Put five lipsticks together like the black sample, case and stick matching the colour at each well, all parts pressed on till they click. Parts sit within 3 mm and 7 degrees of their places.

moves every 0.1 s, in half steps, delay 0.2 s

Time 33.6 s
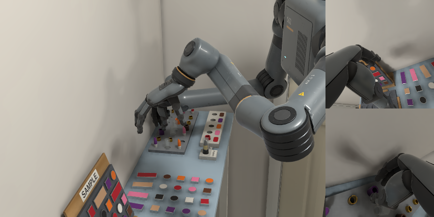C524 R488690633500600500455500589027t517525623i525569625m506569625r487540566e590647620 L492631521500600500600500505096t517513622i529394623m506393625r482393621e555600440

Rt500504500i499494500m500495500
Rt500504500i499494500m500495500
R500500500i499494500m500495500
Rt500502499i500498499m500499499
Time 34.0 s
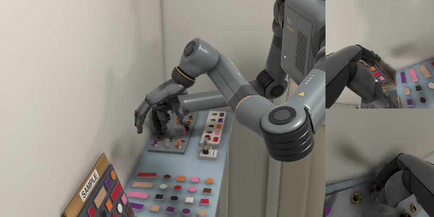C524 R489694633500600500455500589017t517530623i525563625m506563625r487540566e590647620 L492631521500600500600500505096t517513622i529394623m506393625r482393621e555600440

R500498500t500507498i500497498m500498498r500500499
R500478500t501513496i500495497m500496497r500500497
R504456502t501514496i499493498m500495498
R521444508m500495498r500500497
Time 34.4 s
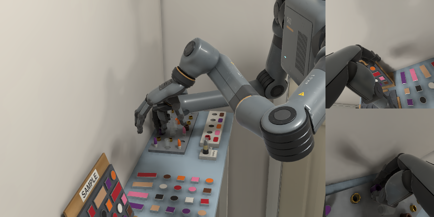C524 R489694633500600500455500589014t517530623i525561625m506561624r487540566e590647620 L492631521500600500600500505096t517513622i529394623m506393625r482393621e555600440

R544446516t501512497r500500497
R569458527r500500497e563496521
R589474536r500500497e585492522
R598492540e599488514
